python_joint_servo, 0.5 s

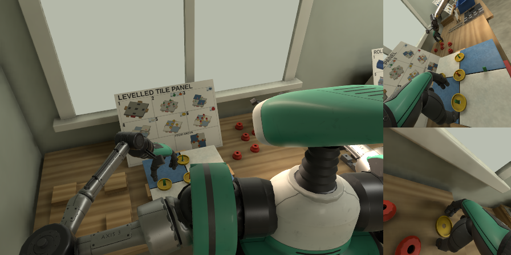R joints 92 7 -116 27 -96 44 -132, 753 -173 14, 1 0 -100, 96 -27 1, 64, tips 15 7 124, 24 86 126, 7 86 125, -10 40 66, -21 39 59. L joints 119 110 -110 133 99 -61 -24, 356 316 122, 0 1 -100, -71 71 0, 64, tips 15 -7 124, 23 -86 126, 6 -86 125, -10 -40 66, -21 -39 59. Torso joints 249. Base. Camera -300 258 798, 80 -5 -60, -6 -100 0
right.servo_j([1.603, 0.123, -2.025, 0.464, -1.673, 0.776, -2.303])
right.gripper.move(0.064)
right.move_thumb(0.015, 0.007, 0.124)
right.move_index(0.024, 0.086, 0.126)
right.move_middle(0.007, 0.086, 0.125)
right.move_ring(-0.010, 0.040, 0.066)
right.move_little(-0.021, 0.039, 0.059)
left.servo_j([2.071, 1.912, -1.924, 2.315, 1.725, -1.061, -0.422])
left.gripper.move(0.064)
left.move_thumb(0.015, -0.007, 0.124)
left.move_index(0.023, -0.086, 0.126)
left.move_middle(0.006, -0.086, 0.125)
left.move_ring(-0.010, -0.040, 0.066)
left.move_little(-0.021, -0.039, 0.059)
torso.move(0.249)
base.move(0.000, 0.000, 0.000)

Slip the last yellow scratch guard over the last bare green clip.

right.servo_j([1.600, 0.118, -2.022, 0.453, -1.669, 0.777, -2.311])
right.gripper.move(0.053)
right.move_thumb(0.015, 0.012, 0.124)
right.move_index(0.024, 0.081, 0.126)
right.move_middle(0.006, 0.080, 0.125)
right.move_ring(-0.010, 0.040, 0.065)
left.move_middle(0.006, -0.087, 0.125)
